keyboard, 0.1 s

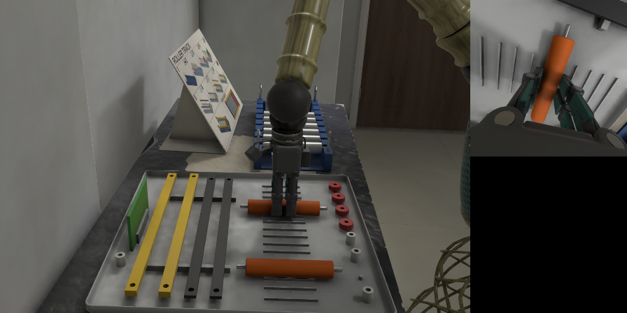R 108 543 962, 0 100 1, 4 -1 100, 31. Base. Camera 1335, 0 41 91, 100 -1 0

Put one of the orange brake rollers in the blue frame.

> r5 x31
